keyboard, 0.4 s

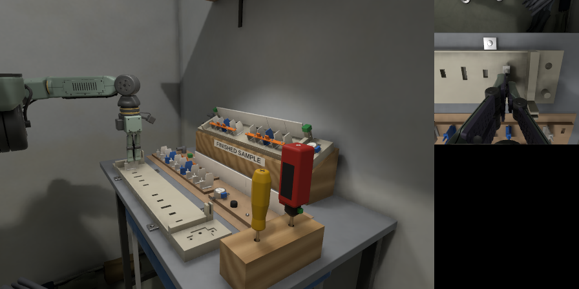R -293 278 869, 0 100 0, -55 0 84, 1. Base. Camera 339, 0 26 97, 100 -1 0

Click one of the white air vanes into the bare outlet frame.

> f2 z10
